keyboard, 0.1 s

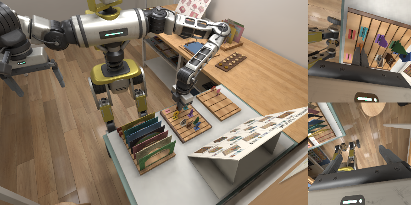R -352 360 392, 0 100 0, -92 0 -38, 110. L 142 640 558, 0 100 0, 50 0 -87, 1. Base. Camera 700, 1 73 68, 100 -2 0

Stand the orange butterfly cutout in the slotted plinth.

L> f1 x1
